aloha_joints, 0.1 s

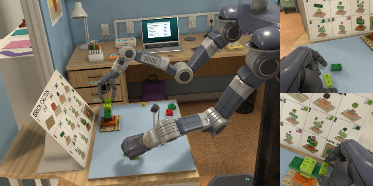R joints -6 54 -3 60 15 -74 18, 688 -48 956, -1 38 -92, 100 0 -1, 16, tips 15 25 124, 15 66 125, 7 45 63, -10 43 56, -22 42 51. L joints -2 37 43 81 23 -93 -18, 569 262 891, 3 -58 -82, -100 -5 0, 36, tips 15 -11 124, 15 -82 126, 6 -43 74, -10 -40 66, -22 -39 60. Torso joints 570. Base. Camera 518 1197 1606, 1 -89 -45, -100 3 -8
[-0.035, 0.640, 0.746, 1.422, 0.395, -1.617, -0.321, 0.38, 0.015, -0.011, 0.124, 0.015, -0.082, 0.126, 0.006, -0.043, 0.074, -0.010, -0.040, 0.066, -0.022, -0.039, 0.060, -0.113, 0.950, -0.051, 1.054, 0.259, -1.296, 0.318, 0.16, 0.015, 0.025, 0.124, 0.015, 0.066, 0.125, 0.007, 0.045, 0.063, -0.010, 0.043, 0.056, -0.022, 0.042, 0.051, 0.570, 0.000, 0.000, 0.000]

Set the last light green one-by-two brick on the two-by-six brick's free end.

[-0.035, 0.636, 0.747, 1.414, 0.397, -1.608, -0.326, 0.37, 0.015, -0.014, 0.124, 0.015, -0.079, 0.126, 0.006, -0.043, 0.074, -0.010, -0.040, 0.065, -0.021, -0.039, 0.060, -0.113, 0.949, -0.051, 1.054, 0.259, -1.294, 0.318, 0.00, 0.016, 0.036, 0.122, 0.017, 0.055, 0.122, 0.007, 0.045, 0.063, -0.010, 0.043, 0.056, -0.021, 0.042, 0.050, 0.570, 0.000, 0.000, 0.000]
